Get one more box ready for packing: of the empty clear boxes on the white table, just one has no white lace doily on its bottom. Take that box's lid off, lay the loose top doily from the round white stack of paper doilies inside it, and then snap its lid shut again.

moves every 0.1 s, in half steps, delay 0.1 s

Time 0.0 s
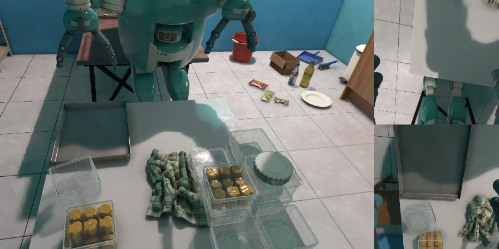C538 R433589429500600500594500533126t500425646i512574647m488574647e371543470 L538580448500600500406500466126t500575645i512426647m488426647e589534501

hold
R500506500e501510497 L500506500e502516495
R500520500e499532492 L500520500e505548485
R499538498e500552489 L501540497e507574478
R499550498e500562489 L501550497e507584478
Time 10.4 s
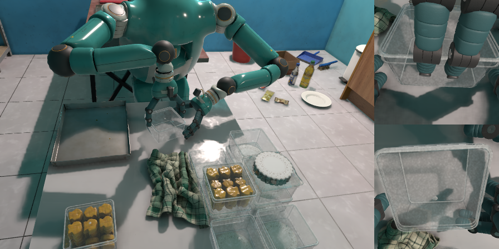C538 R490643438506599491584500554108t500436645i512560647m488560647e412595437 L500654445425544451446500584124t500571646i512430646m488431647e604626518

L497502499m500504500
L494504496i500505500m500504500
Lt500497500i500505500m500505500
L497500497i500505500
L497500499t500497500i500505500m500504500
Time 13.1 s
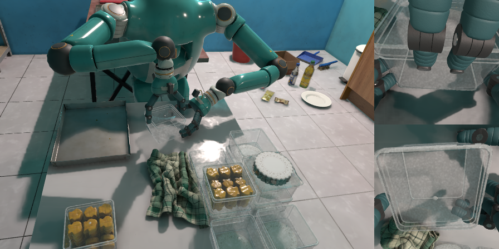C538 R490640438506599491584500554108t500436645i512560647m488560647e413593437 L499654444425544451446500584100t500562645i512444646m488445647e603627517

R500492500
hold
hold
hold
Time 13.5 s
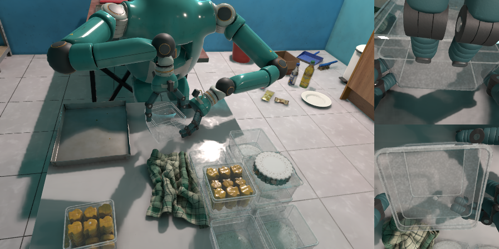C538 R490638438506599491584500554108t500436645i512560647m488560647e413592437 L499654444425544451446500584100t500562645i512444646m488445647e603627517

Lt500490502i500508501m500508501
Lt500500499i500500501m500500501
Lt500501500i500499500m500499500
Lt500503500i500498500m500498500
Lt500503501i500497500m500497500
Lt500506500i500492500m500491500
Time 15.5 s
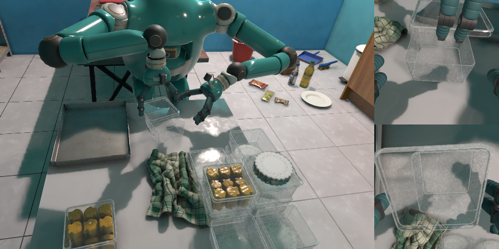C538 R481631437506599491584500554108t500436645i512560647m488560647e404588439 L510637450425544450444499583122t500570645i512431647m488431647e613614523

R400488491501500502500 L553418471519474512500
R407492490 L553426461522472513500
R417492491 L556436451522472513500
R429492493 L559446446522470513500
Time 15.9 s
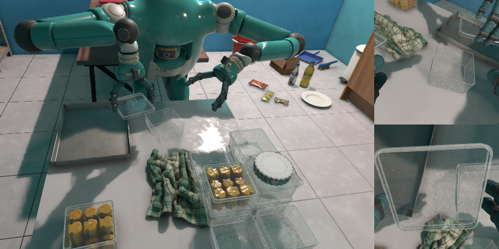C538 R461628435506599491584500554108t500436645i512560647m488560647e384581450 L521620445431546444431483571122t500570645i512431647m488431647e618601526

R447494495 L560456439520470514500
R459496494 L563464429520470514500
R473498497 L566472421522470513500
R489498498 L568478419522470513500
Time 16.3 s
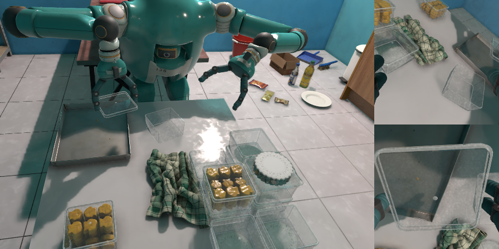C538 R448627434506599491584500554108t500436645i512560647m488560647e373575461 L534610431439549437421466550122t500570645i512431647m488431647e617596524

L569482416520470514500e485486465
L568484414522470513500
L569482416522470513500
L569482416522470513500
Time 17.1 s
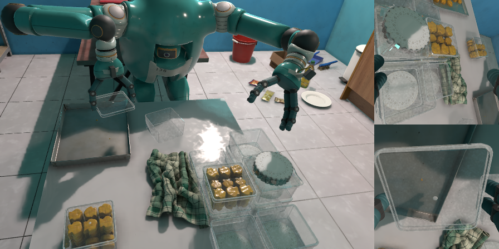C538 R447626433505599491584500554108t500436645i512560647m488560647e372574462 L565602395458560432419441498122t500570645i512431647m488431647e606589503

L552536427519472510500
L536566443515476507500
L522580462511482507500
L514576474508486503500
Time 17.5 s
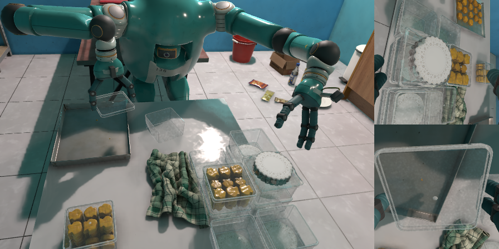C538 R447626433505599491584500554108t500436645i512560647m488560647e372574462 L576609380465567434427437474122t500570645i512431647m488431647e593587491

L506562483505490502500
L504546488503494503500
L503528492503496501500
L500512496
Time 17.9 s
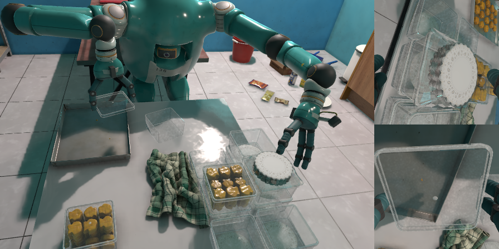C538 R447626433505599491584500554108t500436645i512560647m488560647e372574462 L578623376468569435431436466122t500570645i512431647m488431647e588592487

hold
hold
L492508501t500495500i500504500m500504500
L485516499t500488500i500512500m500512500
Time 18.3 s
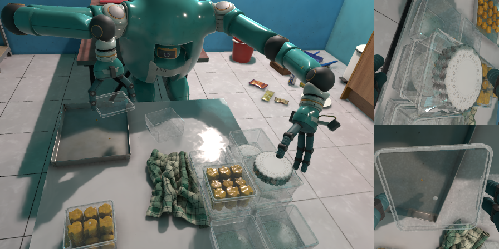C538 R447626433505599491584500554108t500436645i512560647m488560647e372574462 L578624375469569435432436465122t500570645i512431647m488431647e587592487

L480520499t500488500i500512500
L482520498t500496501i500499500m500499500
L489518498t500496502i500503501m500503501
L496514500t500502500i500504500m500504500
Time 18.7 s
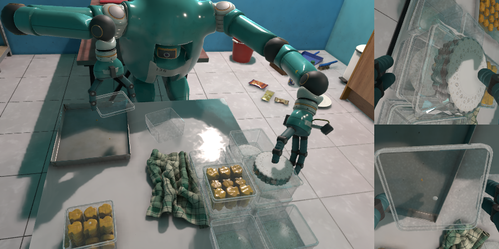C538 R447626433505599491584500554108t500436645i512560647m488560647e372574462 L574628375469569435432436465101t500559646i512441647m488441647e587594487

L500510500t500500499i500503499m500503499
L503510501t500498499i500502499m500502499
L508508503t500493500i500503500m500503500
L515506505t500492501i500504501
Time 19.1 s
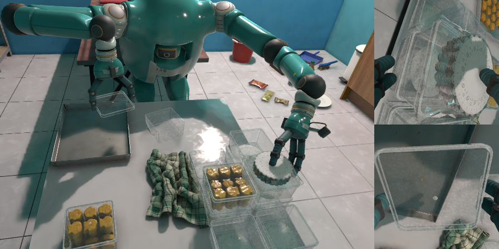C538 R447626433505599491584500554108t500436645i512560647m488560647e372574462 L574630375469569435432436465101t500561645i512443647m488443647e587596487

L522506507t500491501i500504501m500504501
L527506509i500503500
L532508511t500497500i500498499m500498499
L532508511t500497500m500497499
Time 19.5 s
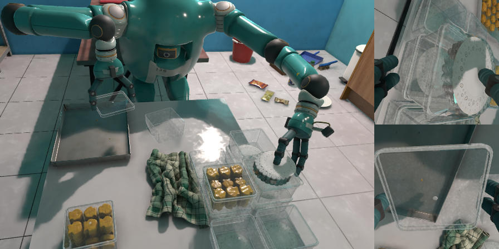C538 R447626433505599491584500554108t500436645i512560647m488560647e372574462 L577630376468568434432435465095t500559645i512448647m488447647e589596488

L527506509t500496500
L520504507t500494501m500499500
L512496504t500493501i500499500
L507488502
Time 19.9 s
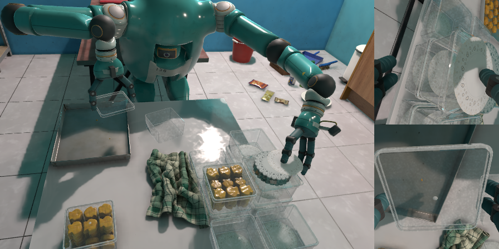C538 R447626433505599491584500554108t500436645i512560647m488560647e372574462 L582630378468569435432435465098t500560645i512445646m488445646e591596490

Lt500493501
hold
L500498500t500501500
Lt500502500
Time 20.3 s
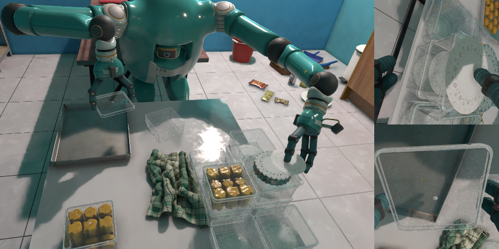C538 R447626433505599491584500554108t500436645i512560647m488560647e372574462 L583629378469569435432436465092t500554646i512445646m488444647e591595490

L500498500t500503500
L500492500500498506500
L500486500500498511500
L500490500499498509500
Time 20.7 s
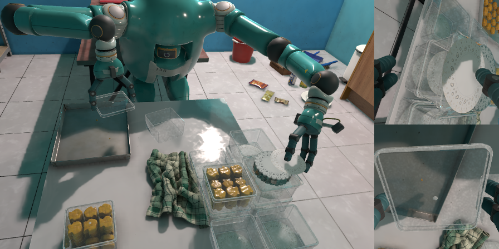C538 R447626433505599491584500554108t500436645i512560647m488560647e372574462 L583627378467568435434434464095t500556646i512445646m488444647e591595490

L500496500
hold
hold
L503496503500498511500t500496500i500505500m500504500
L507492506501496521500t500488500i500513500m500512500
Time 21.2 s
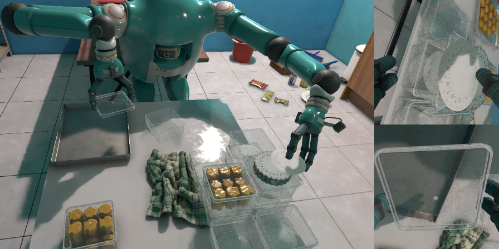C538 R447626433505599491584500554108t500436645i512560647m488560647e372574462 L583626378466567434436432464095t500556646i512445646m488444647e591595490

L510490509502496527500m500512500
L505488509500496528500t500492500i500512500m500512500
Ri500487502m500487502 L505490509499496526500t500496500i500512500m500512500
L507490508499496526500t500496500i500512500m500512500
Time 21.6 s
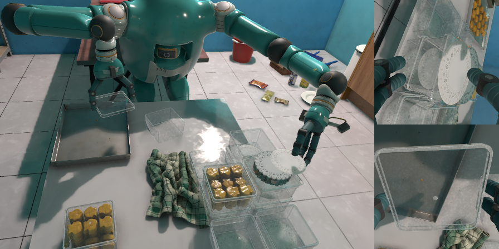C538 R447626433505599491584500554108t500436645i512560647m488560647e372574462 L584624380457561433450422462071t500545646i512457646m488456647e592596491

L507490508502496527500t500495500i500512500m500512500
L505490507501496525500t500491500i500512500m500512500
L499494503497498516500t500488500i500512500m500512500
L495500498497498508500t500488500i500505500m500505500
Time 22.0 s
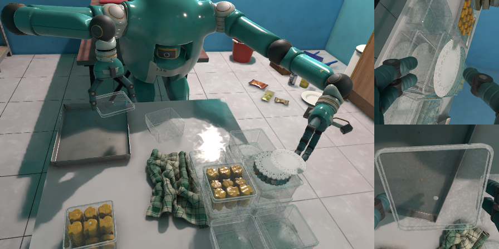C538 R447626433505599491584500554108t500436646i512561647m488561647e372574462 L585622381448552432467414460051t500539646i512471647m488471647e593598492

L491500493495500504500t500487500i500505500m500505500
L491500493495500504500t500498499i500502500m500502500
L491500493495500504500t500499499i500504500m500504500
L493502494495500504500t500498500i500501500m500501500
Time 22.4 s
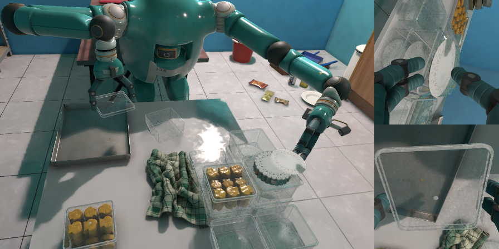C538 R447626433505599491584500554108t500436646i512561647m488561647e372574462 L584622380446547430471412463030t500526646i512479647m488478647e593600492

L492502495495500504500t500496500
L492502495
L494500496498500501500m500501500
Li500502500m500502500
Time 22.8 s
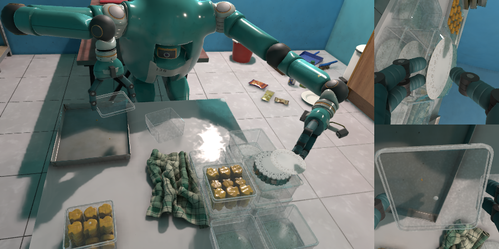C538 R447626433505599491584500554108t500436646i512561647m488561647e372574462 L582622379445543429474410466027t500524645i512480647m488479647e592601492

Lt500497500i500501500m500501500
Lt500498500m500501500
Lt500497500i500504500m500504500
Lt500495500i500505500m500505500
Li500505500m500505500
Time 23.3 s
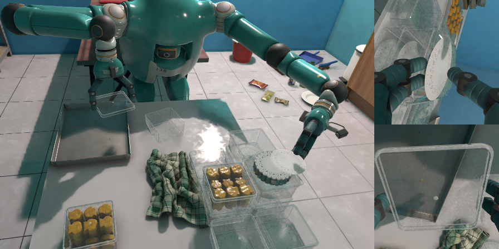C538 R447626433505599491584500554108t500436646i512561647m488561647e372574462 L582622379445543429474410466023t500521645i512482647m488481647e592601491

Lt500495500i500505500m500505500
Lt500495500i500505500m500505500
Lt500495500i500505500m500505500
Lt500495500i500505500m500505500
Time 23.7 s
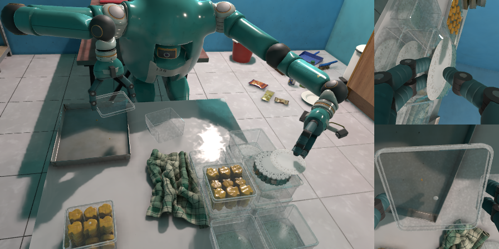C538 R447626433505599491584500554108t500436646i512561647m488561647e372574462 L582622379445543429474410466011t500515645i512488647m488487647e592601491

Lt500495500i500505500m500505500
Lt500495500i500505500m500506500
Lt500495500i500505500m500506500
Lt500495500i500505500m500506500
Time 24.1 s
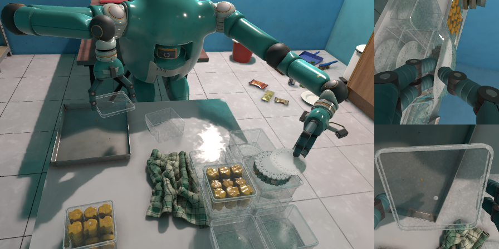C538 R447626433505599491584500554108t500436646i512561647m488561647e372574462 L582622379445543429474410466000t500509645i512493647m488493647e592601491

Lt500494500i500506500
Lt500498499i500503499m500503499
Lt500495498i500505498m500505498
Lm500506498
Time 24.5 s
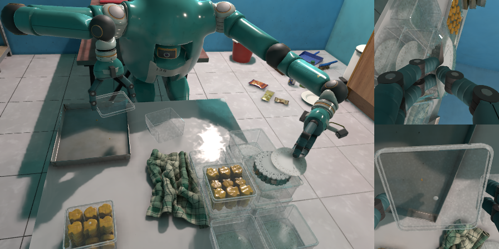C538 R447626433505599491584500554108t500436646i512561647m488561647e372574462 L582622379445543429474410466000t500508647i512495648m488495648e592601491

Lm500506498
L500496500
L500478500
L497458499
L488442492
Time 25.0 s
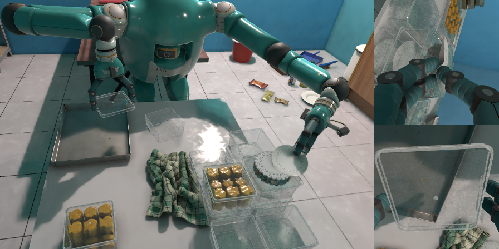C538 R447626433505599491584500554108t500436646i512561647m488561647e372574462 L582619378445543428474410466000t500508647i512495648m488496648e592600491

L478436483
L467442476
L467456474
L478476483
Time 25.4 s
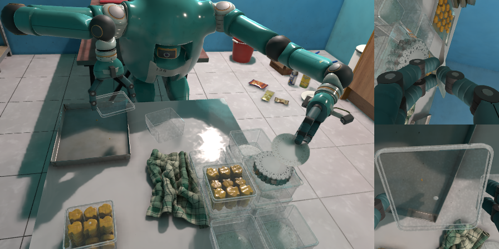C538 R447626433505599491584500554108t500436646i512561647m488561647e372574462 L577606375445543429474410466000t500508647i512495648m488496648e589593488

L492492495
hold
hold
L482498513502500495500
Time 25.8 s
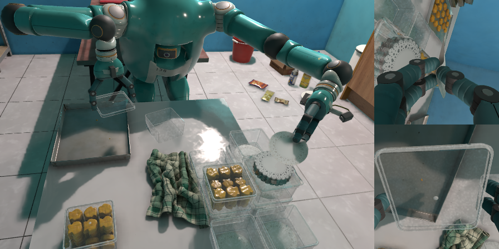C538 R447626433505599491584500554108t500436646i512561647m488561647e372574462 L575604373445543429474410466000t500508647i512495648m488496648e586590486

L460494530505502490500
L439494549507504485500
L424494559509506479500t500494498
L415494564510506477500
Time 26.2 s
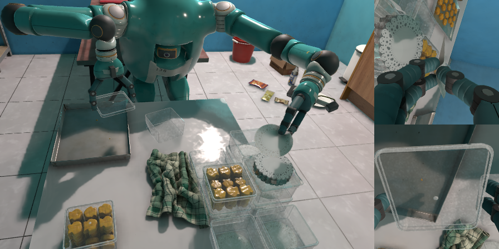C538 R447626433505599491584500554108t500436646i512561647m488561647e372574462 L563603382449552432463415462000t500508647i512495648m488496648e597592494

L410492568512506476500
L411490570512506476500
L410490568512506476500
L410496568512506476500
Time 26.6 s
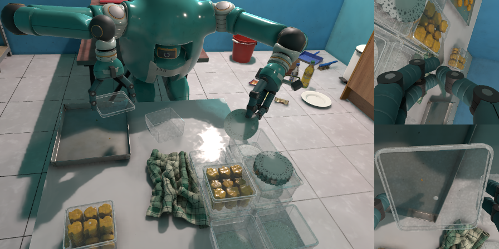C538 R447626433505599491584500554108t500436646i512561647m488561647e372574462 L547602395456565438449425458000t500508647i512495648m488496648e600587497

L413500569510506477500
L414506571511506479500
L414512571511506479500
L417520570510504481500
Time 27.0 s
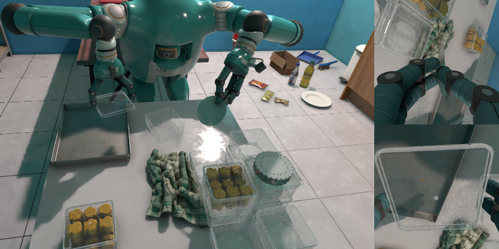C538 R447626433505599491584500554108t500436646i512561647m488561647e372574462 L528602410466576445436438455000t500508647i512495648m488496648e598580495

L420526571509504484500
L421532573509504484500
L422534572507504485500e460482472
L424536571508504486500
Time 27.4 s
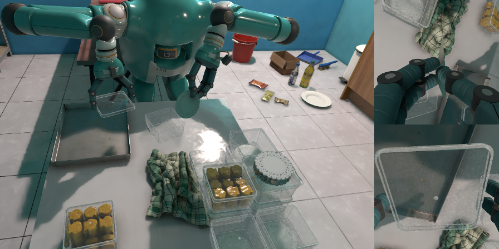C538 R447626433505599491584500554108t500436646i512561647m488561647e372574462 L511609426475583450427450453000t500508647i512496648m488496648e591577490

L426538571508504486500
L429548566508504486500
L434558553508502486500
R500500500 L456574525505502492500
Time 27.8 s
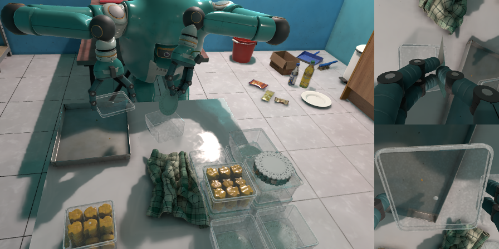C538 R447626433505599491584500554108t500436646i512561647m488561647e372574462 L496618441482587455421460453000t500508647i512496648m488496648e580575483

L476586498
L491582486
L493568488
L496550489
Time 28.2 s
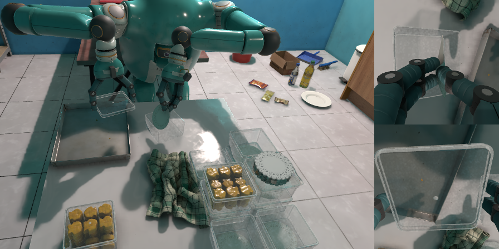C538 R447626433505599491584500554108t500436646i512561647m488561647e372574462 L491635441484589457420463453000t500508647i512496648m488496648e573584479

L497536493e495516498
L499518496
hold
L500500500
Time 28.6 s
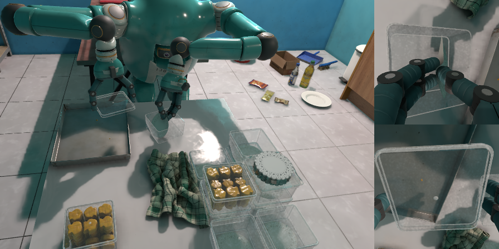C538 R447626433505599491584500554108t500436646i512561647m488561647e372575462 L490641440484589456420462453000t500508647i512496648m488496648e573588479

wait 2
Lt500498498i500501498m500501498
Lt500503499i500495499m500495499
Lt500507499i500491499m500490499
Lt500507499i500490500m500490499
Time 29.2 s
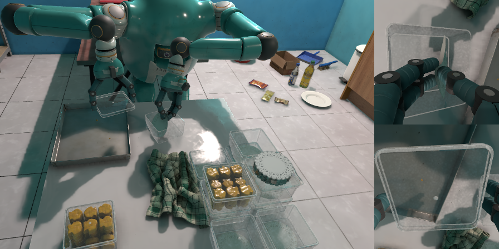C538 R447626433505599491584500554108t500436646i512561647m488561647e372574462 L490642440484589456420462453000t500510646i512493647m488494647e573588479

Li500494500
Lt500502500m500497500
hold
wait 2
L500496500
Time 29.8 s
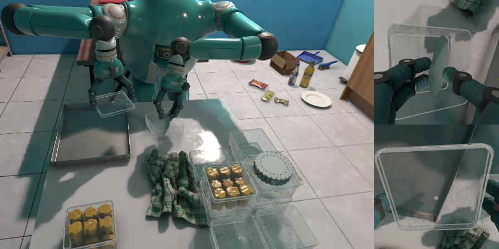C538 R447626433505599491584500554108t500436646i512561647m488561647e372574462 L490642440484589456420462453013t500516646i512486647m488485647e573588479

L501488504
L503478507
L505464513
L510450515
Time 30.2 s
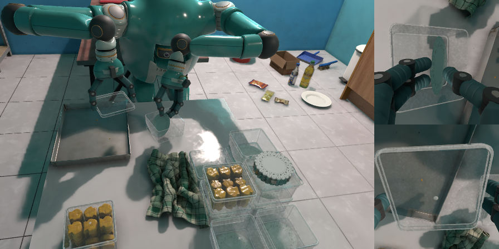C538 R447626433505599491584500554108t500436646i512561647m488561647e372574462 L490638441484589456420462453013t500516646i512486647m488485647e573587479

L519438523
R504500500 L532436528
R524502502e517510478 L557446532
R549502505e538520458 L581458533
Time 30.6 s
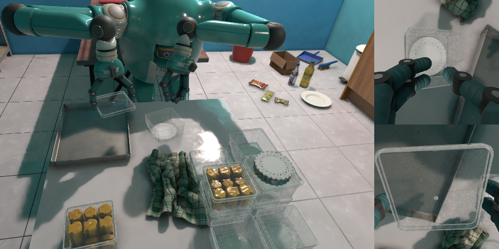C538 R447626433506599491584500554108t500436646i512561647m488561647e373575462 L496625446484588456420462453013t500516646i512486647m488485647e578580481

R578502507e563534435 L597466536
R593504510e586538427 L597472536
R604504510 L594472535e583482578
R607504513 L592474534e577482584
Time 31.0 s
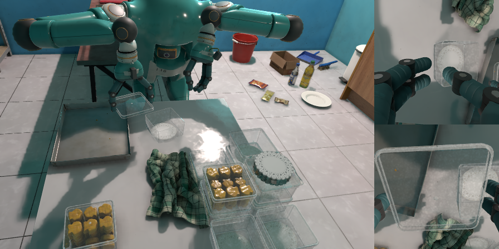C538 R465627435505599491584500554108t500436646i512561647m488561647e385581450 L516618454484588456420462453013t500516646i512486647m488485647e595575494

R607506513 L584474530e564480585
R598512510 L572478526
R571528507500500500500 L559482520
R544540505501500502500 L547486516
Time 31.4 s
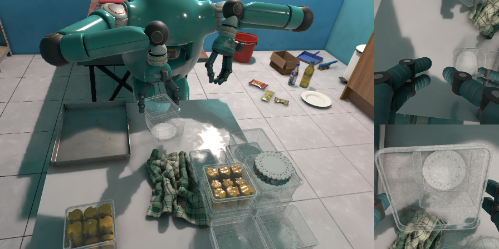C538 R486629438505600491584501554108t500436646i512561647m488561647e408587438 L533613460484588456420462453013t500516646i512486647m488485647e610572511

R520542501501500504500 L525492510
R506534500
R500520500
hold
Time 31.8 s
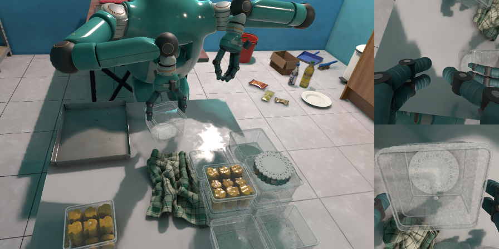C538 R490637438502600492584502554108t500436646i512561647m488561647e415591436 L538611462484589456420462453013t500516646i512486647m488485647e614571519

hold
hold
hold
R504508499501500508500t500517503i500488502m500488502
R508514499503500514500t500513502i500491501m500491501
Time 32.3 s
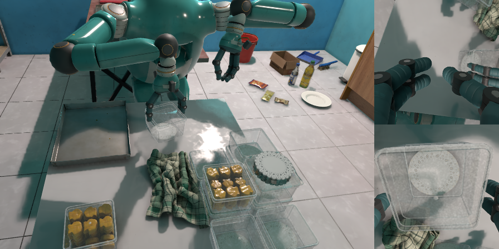C538 R490638438502600492584503554108t500436646i512561647m488561647e415592436 L538611462484589456420462453013t500516646i512486647m488485647e614571519

R506514500t500510502i500493501m500493501
R500510500t500508502i500494501m500494501
R494506500t500506502i500495501m500495501
R492502501t500506501i500496501m500496501
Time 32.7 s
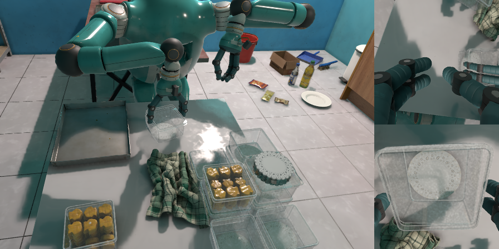C538 R491641438497600493584507554109t500436646i512562647m488562647e419593436 L538611461484589456420462453013t500516646i512486647m488485647e614571518

R492502501t500505501
R492502501i500497501m500497501
R492502501499500498500t500504501
R493504503498500494500
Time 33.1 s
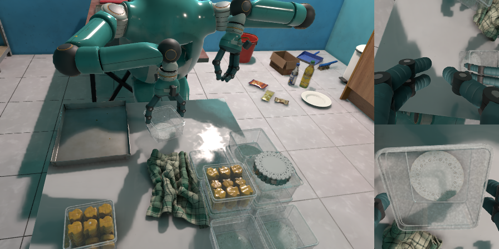C538 R489641438497600493584506554110t500436646i512563647m488563647e417593436 L538611461484589456420462453013t500516646i512486647m488485647e614571519

R494506502498500490500
R494506502498500488500t500504500
R496504501i500497500m500497500
R498504501498500494500
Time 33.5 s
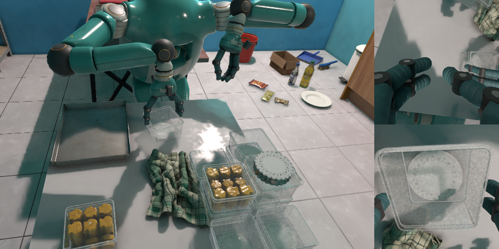C538 R488642438504600491584502554110t500436646i512563647m488562647e412594437 L538611461484589456420462453013t500516646i512486647m488485647e614571519

Rt500503501
hold
hold
R500508500t500511502i500493501m500493501
